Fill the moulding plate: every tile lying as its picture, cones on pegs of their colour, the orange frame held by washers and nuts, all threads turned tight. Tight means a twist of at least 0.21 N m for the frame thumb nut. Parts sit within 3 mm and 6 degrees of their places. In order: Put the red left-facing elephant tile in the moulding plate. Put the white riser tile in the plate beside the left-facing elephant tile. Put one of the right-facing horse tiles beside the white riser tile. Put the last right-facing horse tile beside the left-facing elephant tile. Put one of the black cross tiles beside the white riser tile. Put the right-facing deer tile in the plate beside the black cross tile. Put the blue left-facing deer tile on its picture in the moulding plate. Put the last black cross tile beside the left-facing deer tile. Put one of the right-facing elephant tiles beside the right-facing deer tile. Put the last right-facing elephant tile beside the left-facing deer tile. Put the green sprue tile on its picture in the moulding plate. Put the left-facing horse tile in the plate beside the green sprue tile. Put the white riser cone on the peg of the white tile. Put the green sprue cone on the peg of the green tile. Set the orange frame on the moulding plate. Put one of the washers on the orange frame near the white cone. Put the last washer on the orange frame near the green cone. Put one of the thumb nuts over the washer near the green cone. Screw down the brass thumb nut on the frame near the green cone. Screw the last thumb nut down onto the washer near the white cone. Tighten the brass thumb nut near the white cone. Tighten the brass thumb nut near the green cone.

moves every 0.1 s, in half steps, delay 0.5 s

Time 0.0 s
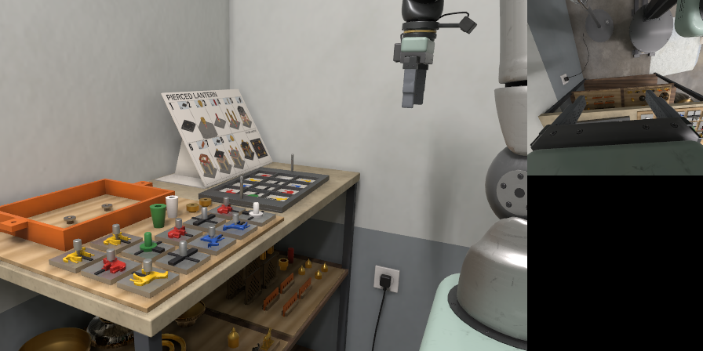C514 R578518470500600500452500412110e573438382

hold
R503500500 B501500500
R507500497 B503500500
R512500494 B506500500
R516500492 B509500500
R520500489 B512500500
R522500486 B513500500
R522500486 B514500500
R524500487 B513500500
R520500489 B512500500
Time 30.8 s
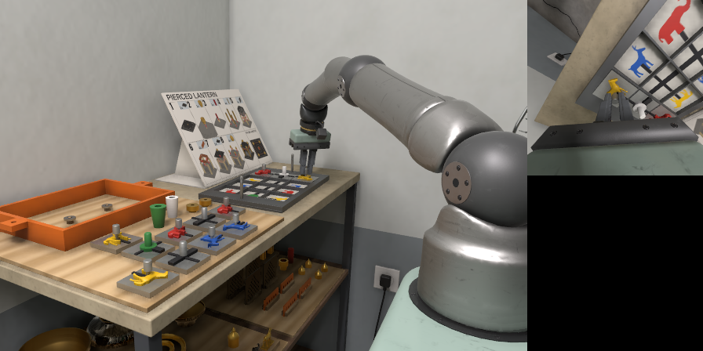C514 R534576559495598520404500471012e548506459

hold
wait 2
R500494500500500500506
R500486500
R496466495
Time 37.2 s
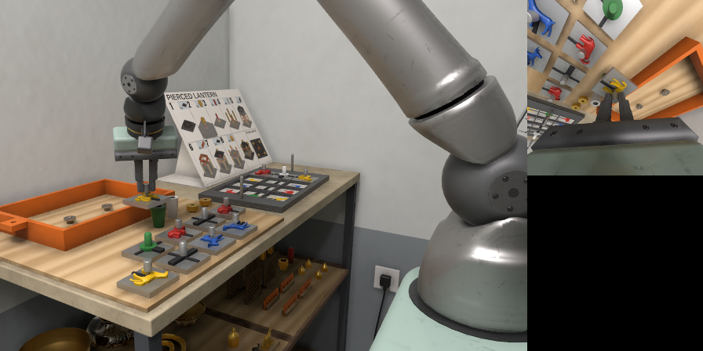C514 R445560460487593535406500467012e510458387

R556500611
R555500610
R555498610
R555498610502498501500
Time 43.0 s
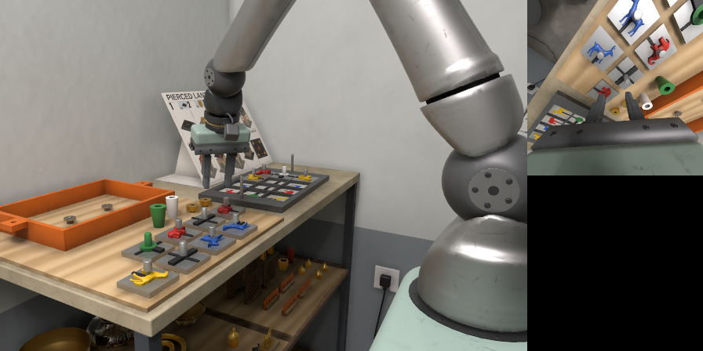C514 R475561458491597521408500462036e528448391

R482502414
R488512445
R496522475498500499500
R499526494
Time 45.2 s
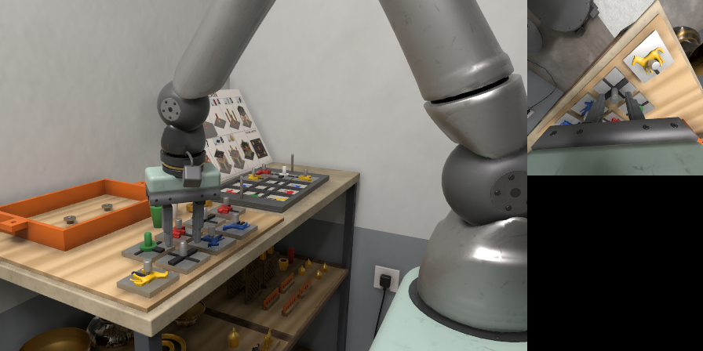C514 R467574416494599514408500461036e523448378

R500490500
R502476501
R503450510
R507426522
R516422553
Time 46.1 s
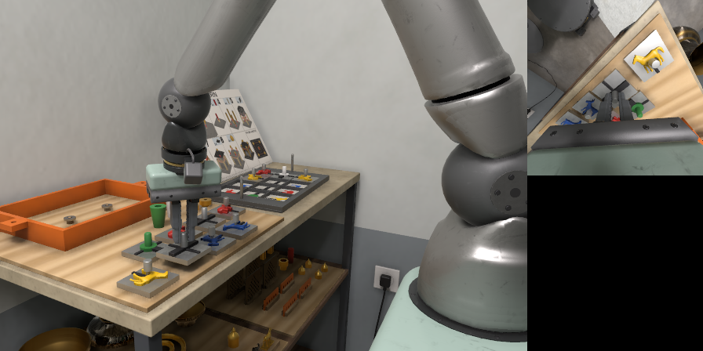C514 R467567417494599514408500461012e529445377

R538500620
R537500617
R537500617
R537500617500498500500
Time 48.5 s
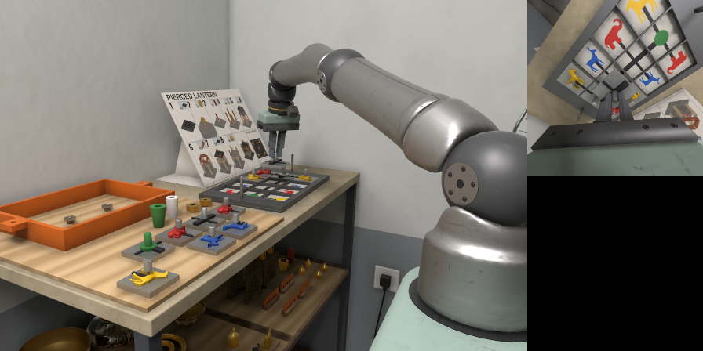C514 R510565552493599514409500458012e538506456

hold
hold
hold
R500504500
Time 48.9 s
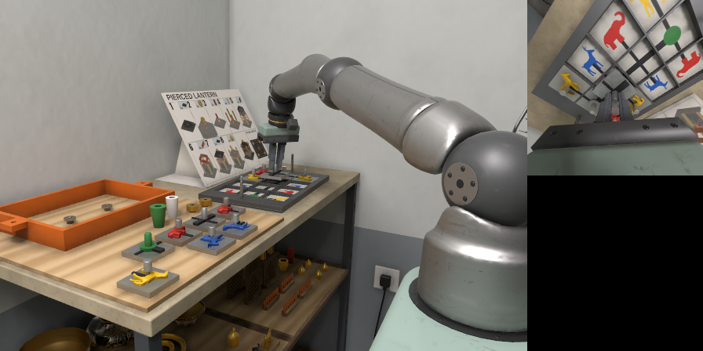C514 R510571552493599514409500458012e538507456

R500510500
R501518498
R500522497
R498518499
R500514500
hold
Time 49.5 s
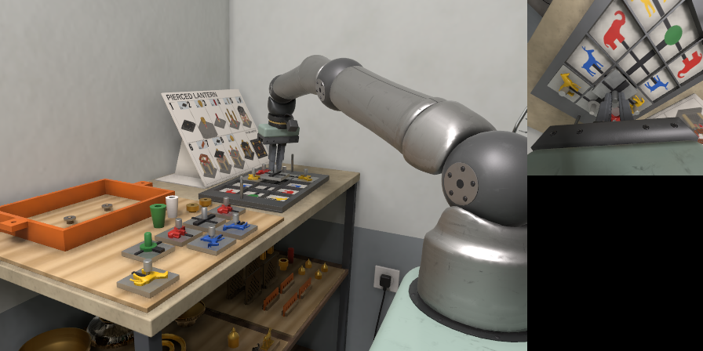C514 R510572552493599514409500458012e538507456

hold
R500502500500500500518
hold
hold
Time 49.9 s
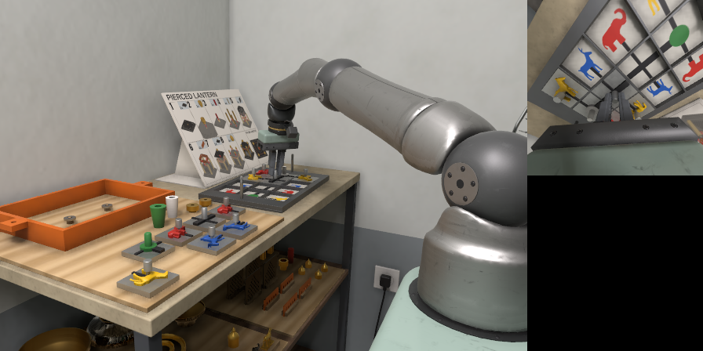C514 R510576552493599514409500458012e537508456

hold
R500492500500500500506
R500482500
R496470488
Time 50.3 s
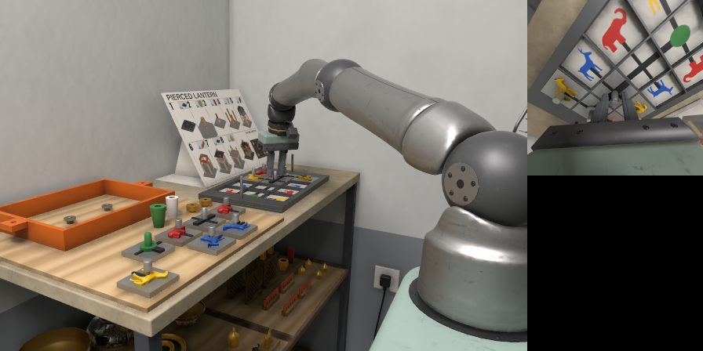C514 R510576551493599514409500458030e537508456

R492464463498498499500
R483466431497496498500
R476480402497496498500
R472490384494496498500
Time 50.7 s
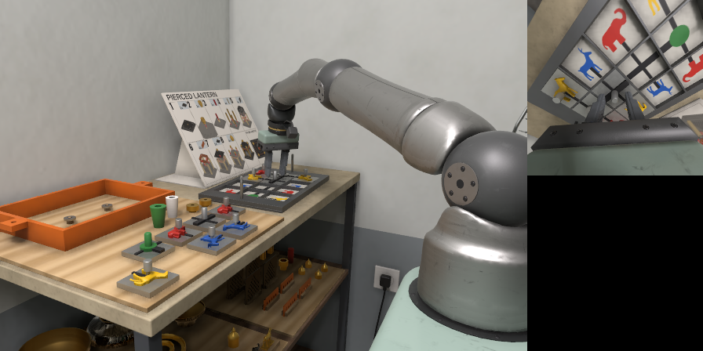C514 R510574552493599514409500458036e537507456

R472494377494496498500
R474496378493496495500
R473494375493496495500
R472496377492496497500
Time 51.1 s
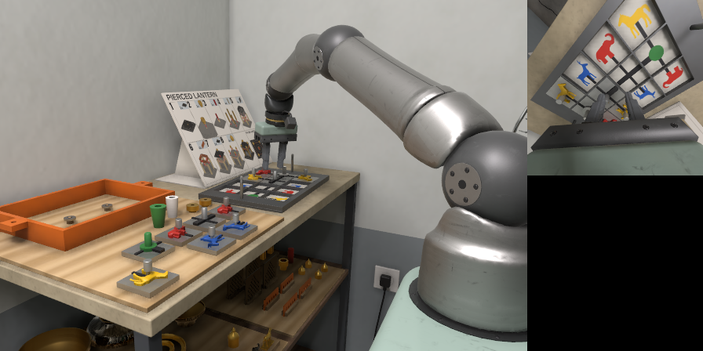C514 R507568537494599513410500455036e533486446

R474496378492494497500e489448429
R471496379495494497500
R471494379495496497500
R474494378492496497500
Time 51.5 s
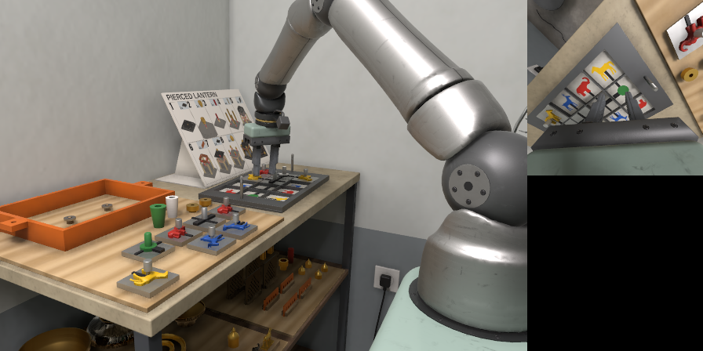C514 R500566510496600509412500453036e530467429

R471494379492496497500
R473494385495496497500
R477496398495496497500
R482500426
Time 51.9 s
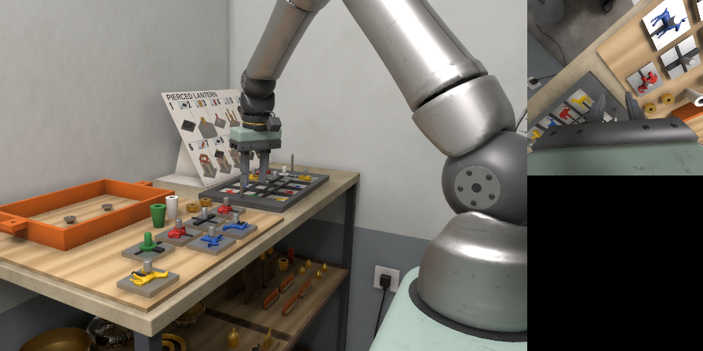C514 R494565483497600505414500449036e529456412

R489504460497498498500
R496510485
R498514496
R500512500
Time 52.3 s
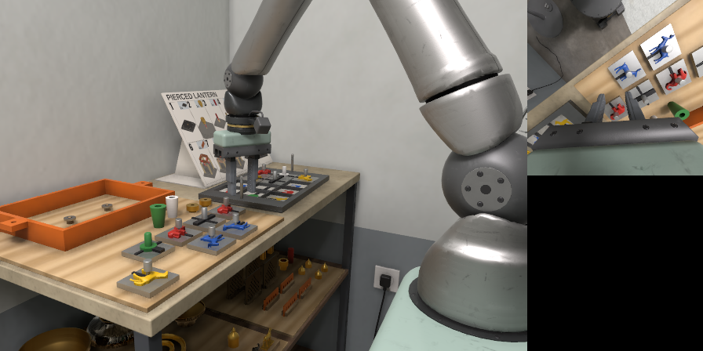C514 R488564457499600501416500446036e531449399

R502506501
R500502500
hold
hold
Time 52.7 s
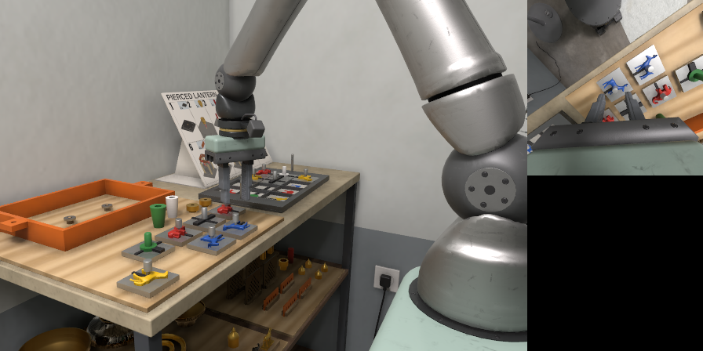C514 R487566452500600500416500446036e530449398

hold
R500508500
R500516500
R500530500
R500538500
R500534500
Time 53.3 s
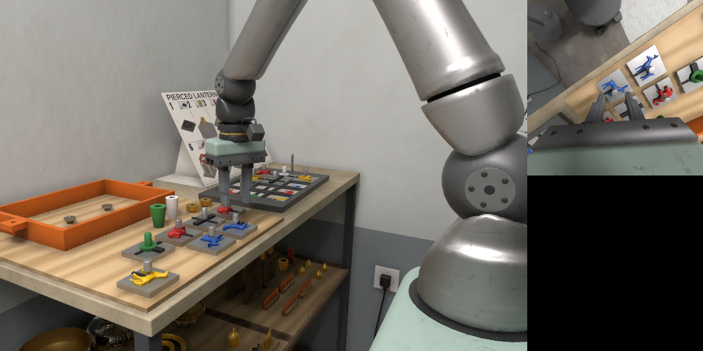C514 R487567452500600500416500446036e530449398

R500520500502500501464
R502510501
hold
R500500500
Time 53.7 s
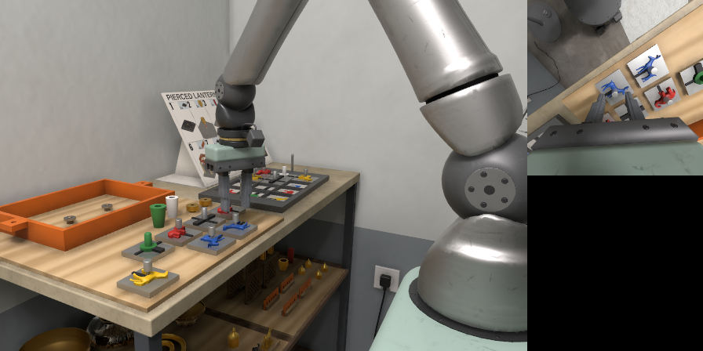C514 R487571452500600500416500446036e527451400

R500498500
R500490500
R502476504500498500500
R509458519500490500500
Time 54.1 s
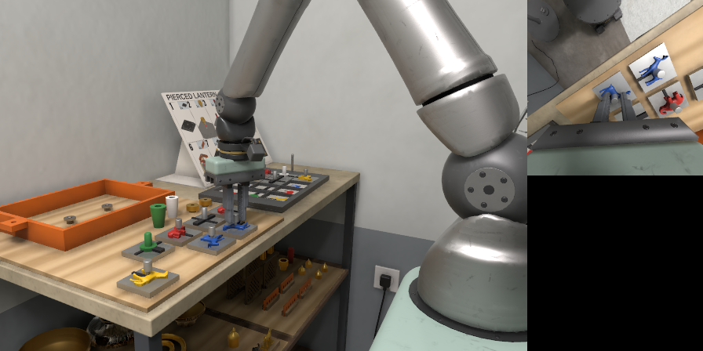C514 R487575452500600501416500446012e526452401

R518448540500480500500
R531464571500464500500
R541486598498450499500
R546498611498444499500
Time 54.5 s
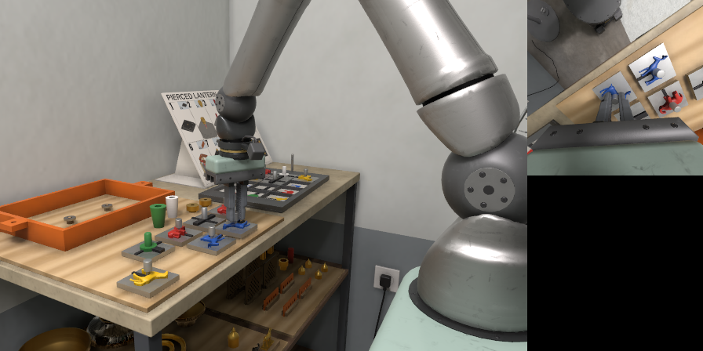C514 R487573452500600501416500445012e527451400

R549498614502444501500
R549498614502444501500
R548500615500442500500
R548502615500442500500
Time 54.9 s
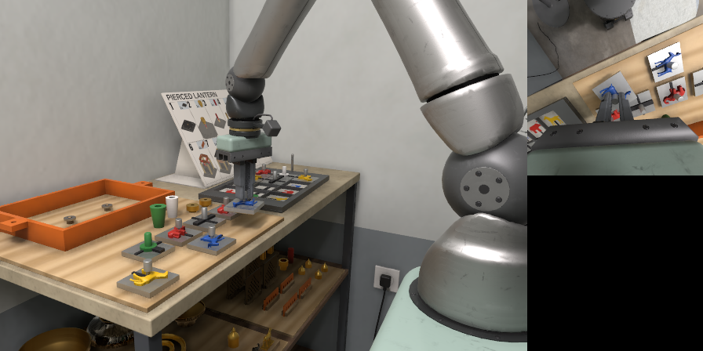C514 R493566467500600500434500425012e532452407

R549500614502442501500
R548498612502442501500
R548500612502442501500
R549500614502442501500
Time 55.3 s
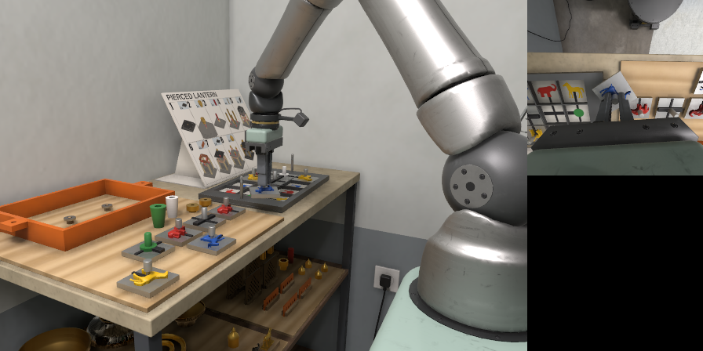C514 R504565493500600499472499404012e537459423

R548500612502444501500
R542500603503448500500
R535502586503456500500
R521510554502474501500
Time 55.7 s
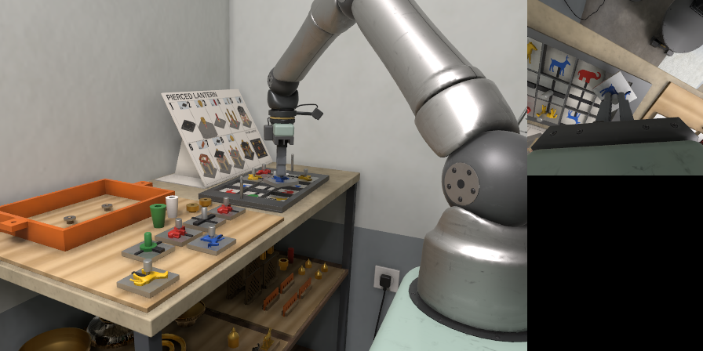C514 R515566518500600499517499401012e544472440

R510522524502488501500
R501522508
R500516503
R500508500
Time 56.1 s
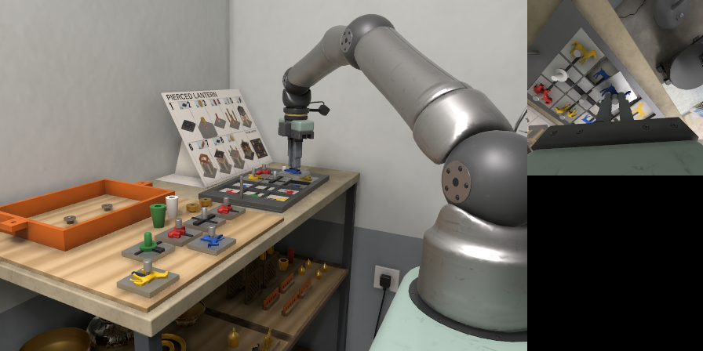C514 R525566540500600499553499415012e549494455

hold
hold
hold
hold
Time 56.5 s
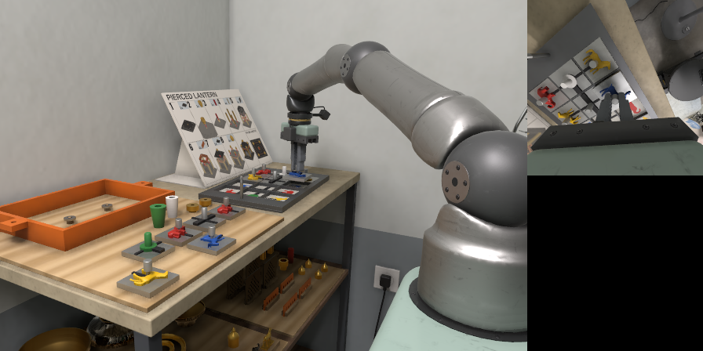C514 R526571544500600500558500418012e549500457

R498504499
R498510499
R498518499
R498522499
R500520500
R500512500
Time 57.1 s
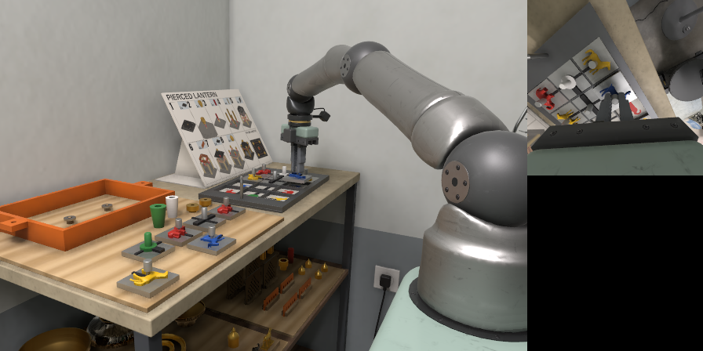C514 R526571544500600500558500418012e549499457

R500506500
hold
hold
R500502500500500500518
